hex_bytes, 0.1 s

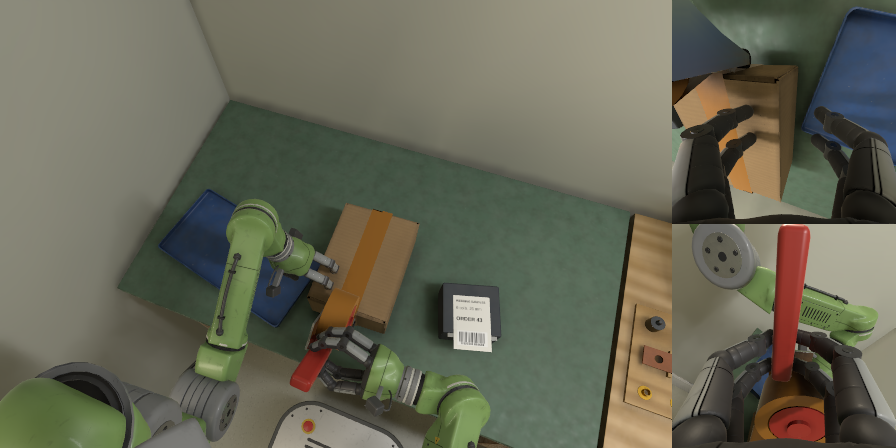R -83 812 140, -93 0 36, 25 -72 65, 15, tips 19 -14 146, 18 17 146, -18 13 145, -18 -18 146. L -111 933 326, 30 95 -1, -89 29 36, 67, tips 19 41 147, 18 -42 146, -18 -42 147, -18 42 147. Base. Camera 1901, -6 90 43, 100 6 0

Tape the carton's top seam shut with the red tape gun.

7FD80B7FE7FD80880DFEC80080080080080080080080080080080080080080080080080080094B800800800800800800800800800800800800800800800
